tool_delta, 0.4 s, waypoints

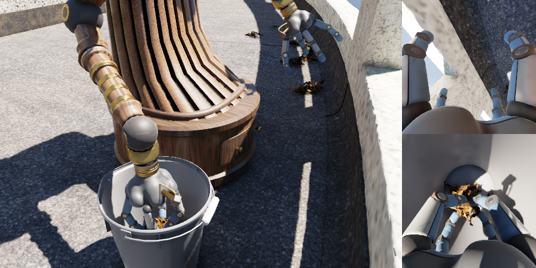R -114 668 615, 10 99 -10, -99 10 5, 50, tips 0 -21 177, 13 0 177, 1 48 178, -50 -1 178. L 437 392 1244, 56 81 -18, -83 55 -7, 195, tips 0 110 179, 110 0 179, 0 -110 179, -110 0 179. Camera 797, 0 52 85, 100 0 0

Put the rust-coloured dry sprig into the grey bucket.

R499501514500500500497t500500500i498500498m499498499r504501499 L500500500
